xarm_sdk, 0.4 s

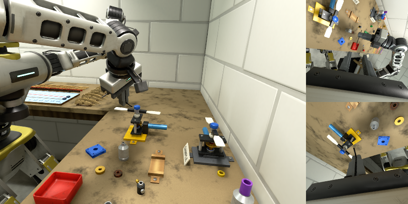R 438 -34 1036, -9 52 -85, -55 -74 -39, 2. L 374 93 1159, 12 -70 -71, 12 -70 71, 32. Base. Camera 553 -536 1210, -5 94 -33, 100 6 3
right.set_servo_cartesian([437.8, -34.4, 1035.5, -155.2, 20.9, -27.6])
right.set_gripper_position(16)
left.set_servo_cartesian([374.2, 93.4, 1159.1, 135.0, -0.1, 9.9])
left.set_gripper_position(244)
base.move(0.0, 0.0, 0.0)

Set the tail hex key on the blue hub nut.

right.set_servo_cartesian([410.1, -21.7, 1044.9, -169.2, 40.8, -63.9])
right.set_gripper_position(3)
left.set_servo_cartesian([381.5, 51.8, 1115.9, 135.2, 0.1, 9.9])
